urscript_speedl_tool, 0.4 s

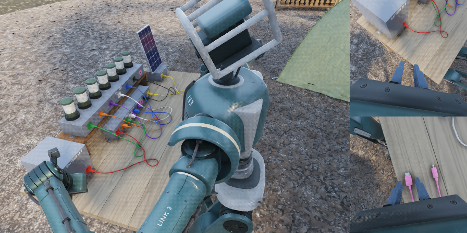R 126 776 1146, -15 93 -35, -92 0 39, 34. L -328 591 418, -7 88 46, 99 1 13, 25. Base. Camera 813, -3 61 79, 100 5 0

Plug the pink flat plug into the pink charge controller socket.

speedl(in_tool([-0.020, 0.001, 0.049, 0.00, -0.01, 0.01]), a=5) # right
rq_move(176) # right
speedl(in_tool([0.000, 0.000, 0.000, 0.00, 0.00, 0.00]), a=5) # left
rq_move(197) # left
set_base([0.000, 0.000, 0.000])
